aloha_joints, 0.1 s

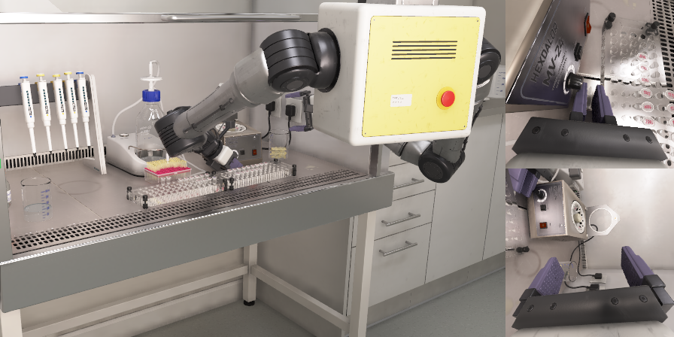R joints 28 20 -30 101 44 -35 80, 618 -71 195, 74 65 -18, 13 12 98, 94. L joints 53 28 -68 62 -74 48 -68, 637 115 23, 19 -74 -65, -97 -24 0, 13. Torso joints 363. Base. Camera -1080 781 550, 89 -37 -28, -38 -92 3
[0.919, 0.483, -1.183, 1.084, -1.295, 0.833, -1.180, 0.13, 0.481, 0.348, -0.521, 1.767, 0.762, -0.610, 1.393, 1.00, 0.363, 0.000, 0.000, 0.000]

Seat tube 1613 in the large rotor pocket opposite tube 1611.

[0.917, 0.484, -1.184, 1.085, -1.296, 0.832, -1.180, 0.10, 0.480, 0.348, -0.521, 1.768, 0.761, -0.611, 1.394, 1.00, 0.363, 0.000, 0.000, 0.000]
